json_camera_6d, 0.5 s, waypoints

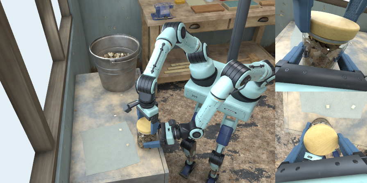R 42 144 1092, 3 76 65, -56 -53 64, 88. L 40 207 1142, -97 17 17, 2 -66 75, 90. Camera 1748, -3 -76 -64
{"right": {"position": [0.042, 0.144, 1.092], "rotation": [-0.830, 0.379, -0.409, -0.557, -0.525, 0.644], "gripper": 0.088}, "left": {"position": [0.040, 0.207, 1.142], "rotation": [-0.240, -0.735, -0.634, 0.022, -0.657, 0.754], "gripper": 0.090}}

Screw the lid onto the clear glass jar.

{"right": {"position": [0.043, 0.156, 1.103], "rotation": [-0.830, 0.379, -0.409, -0.557, -0.526, 0.643], "gripper": 0.078}, "left": {"position": [0.040, 0.207, 1.143], "rotation": [-0.242, -0.733, -0.636, 0.021, -0.659, 0.752], "gripper": 0.080}}
